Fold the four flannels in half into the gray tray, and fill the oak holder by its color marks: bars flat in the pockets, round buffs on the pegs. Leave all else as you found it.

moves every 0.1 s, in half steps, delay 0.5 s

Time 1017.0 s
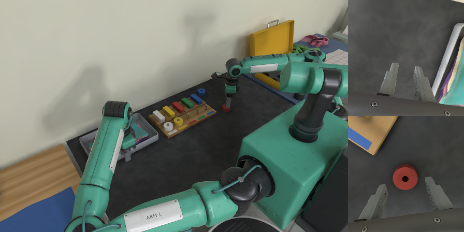C541 R569713523500600500514500599063e663650523 L452684406500600500440500580026e446651316

R502512498e494498502 Le500496504
hold
hold
R500496500500500500497
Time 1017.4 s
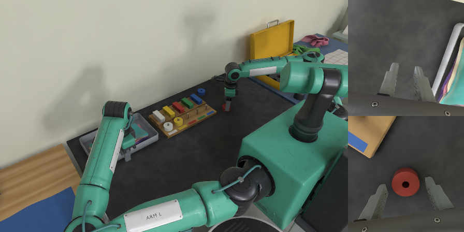C541 R569718523500600500514500599063e662652523 L452684406500600500440500580026e446651316

R502500498500500500496
hold
R502498500500500500497
hold
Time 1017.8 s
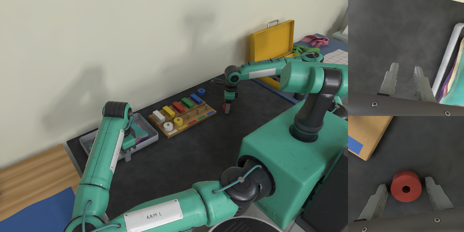C541 R569721523500600500515500599063e662652523 L452684406500600500440500580026e446651316

R502498498500500500497
R502498498
R502498500500500500497
hold
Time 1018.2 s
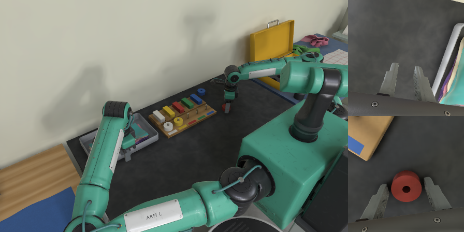C541 R569721523500600500515500599056e662652523 L452684406500600500440500580026e446651316

R502498498500500500497
hold
R502498498500500500497
hold
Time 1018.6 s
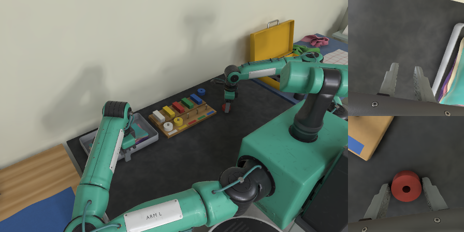C541 R569721523500600500515500599050e662652523 L451684406500600500440500580026e446651316

R500500500500500500497
hold
hold
hold
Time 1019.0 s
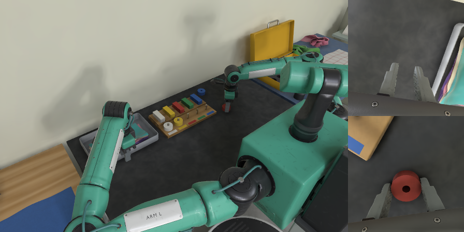C541 R570721523500600500515500599044e662652523 L451684406500600500440500580026e446651316

hold
hold
hold
hold
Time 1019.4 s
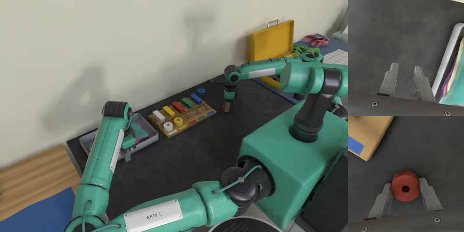C541 R569721523500600500515500599042e662652523 L452684406500600500440500580026e446651316

hold
R502482498
R502462498
R498450498
R492448494
R478446486
R462446483
R450456477e446476507
R441470473e438482507
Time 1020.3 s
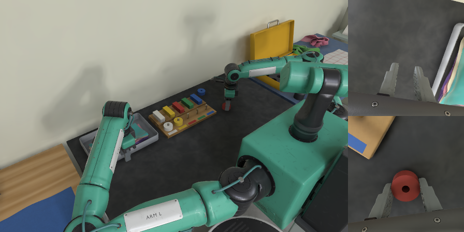C541 R569716523500600500515500599042e662650523 L451684406500600500440500580026e446651316

R435480469500498502500e432488505
R429488465e426492503
R425492465e416494500
R425498465e414494496
